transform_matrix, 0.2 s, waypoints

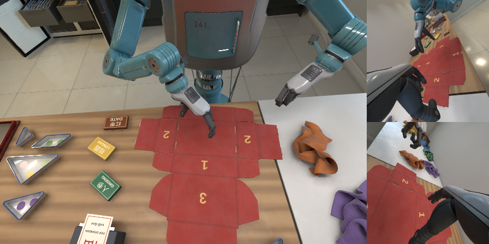R 493 -37 125, 12 -4 -99, 54 84 3, 96, tips 15 -12 123, 21 106 124, 4 106 125. L 398 248 132, 2 -4 -100, -63 78 -5, 29, tips 16 -16 108, 16 -76 108, 6 -43 75. Base. Camera 808 -10 633, -52 -11 -84, -10 99 -7
right matrix: -0.832 0.543 0.118 0.493 0.542 0.839 -0.041 -0.037 -0.121 0.030 -0.992 0.125; gripper: 0.096; thumb: 0.015 -0.012 0.123; index: 0.021 0.106 0.124; middle: 0.004 0.106 0.125
left matrix: -0.780 -0.625 0.020 0.398 -0.625 0.779 -0.044 0.248 0.012 -0.047 -0.999 0.132; gripper: 0.029; thumb: 0.016 -0.016 0.108; index: 0.016 -0.076 0.108; middle: 0.006 -0.043 0.075
base: 0.000 0.000 0.000

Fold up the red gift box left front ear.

right matrix: -0.950 0.273 0.152 0.487 0.272 0.962 -0.029 -0.033 -0.154 0.014 -0.988 0.133
left matrix: -0.916 -0.402 0.013 0.386 -0.402 0.913 -0.067 0.218 0.015 -0.066 -0.998 0.130; gripper: 0.025; thumb: 0.016 -0.018 0.107; index: 0.016 -0.075 0.108; middle: 0.006 -0.044 0.075
